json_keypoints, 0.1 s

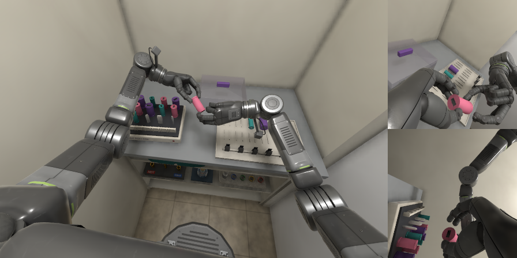R 497 39 202, 50 77 -40, -77 60 19, 35, tips 15 22 124, 24 72 126, 7 72 125, -10 41 57, -22 42 51. L 545 91 231, -60 -64 -49, -76 64 10, 23, tips 15 -27 124, 24 -65 125, 5 -66 125, -9 -40 58, -21 -40 53. Base. Head 9 51. Camera 68 13 643, 62 10 -78, 16 -99 0
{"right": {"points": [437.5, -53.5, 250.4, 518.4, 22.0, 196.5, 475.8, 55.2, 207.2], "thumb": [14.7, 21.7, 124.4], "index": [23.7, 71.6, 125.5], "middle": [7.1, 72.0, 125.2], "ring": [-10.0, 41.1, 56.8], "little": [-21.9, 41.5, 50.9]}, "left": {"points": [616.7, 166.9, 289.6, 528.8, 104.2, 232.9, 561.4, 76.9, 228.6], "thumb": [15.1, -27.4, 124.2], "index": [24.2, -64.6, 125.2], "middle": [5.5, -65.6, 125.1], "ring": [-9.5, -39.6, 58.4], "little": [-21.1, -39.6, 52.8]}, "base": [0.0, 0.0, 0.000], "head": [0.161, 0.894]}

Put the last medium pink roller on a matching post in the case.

{"right": {"points": [433.3, -78.7, 243.8, 519.0, -11.2, 185.3, 474.0, 28.5, 197.0], "thumb": [14.7, 16.7, 124.4], "index": [23.7, 76.6, 125.5], "middle": [7.1, 76.0, 125.2], "ring": [-10.1, 40.4, 60.1], "little": [-20.9, 39.5, 55.9]}, "left": {"points": [626.0, 179.3, 302.8, 545.9, 115.3, 238.9, 567.4, 97.2, 236.3], "thumb": [17.2, -53.0, 115.5], "index": [22.1, -51.9, 121.2], "middle": [5.3, -53.9, 120.8], "ring": [-9.5, -40.6, 56.7], "little": [-21.1, -40.6, 52.0]}, "head": [0.158, 0.894]}
